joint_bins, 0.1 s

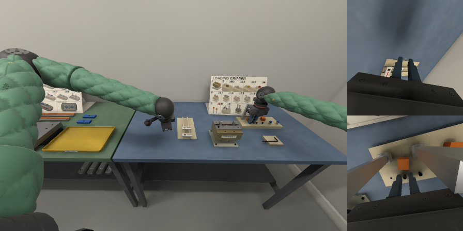R joints 87 50 -92 87 -92 85 -155, 878 -361 41, 0 0 -100, 21 -98 0, 18. L joints 112 48 -117 137 62 -79 -153, 627 173 114, 49 11 -87, 79 38 49, 15. Torso joints 618. Base. Camera 149 19 544, 79 19 -58, 23 -97 0

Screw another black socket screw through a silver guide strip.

128 128 128 128 127 128 128 1 128 128 128 128 128 128 128 36 128 128 128 128
